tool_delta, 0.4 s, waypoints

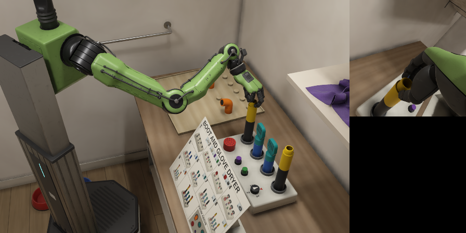R 298 910 1100, 13 99 -3, 65 -11 -76, 25, tips 16 26 125, 24 66 126, 7 66 125, -10 43 56. Base. Camera 1187, -1 67 75, 100 2 0

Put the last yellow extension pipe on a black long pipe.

R500500500500500500517t499492500i499509499m500510500r500499505 B500500500
